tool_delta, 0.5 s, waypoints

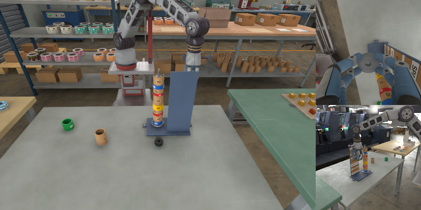R 171 395 783, 0 100 -1, -3 -1 -100, 27, tips 20 -21 145, 18 22 146, -18 24 146, -18 -24 146. Base. Camera 1368, 1 57 82, 100 -2 0

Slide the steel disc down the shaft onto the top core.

R369548380501499485485t499525489i501464481m501462482r501538481 B500500500
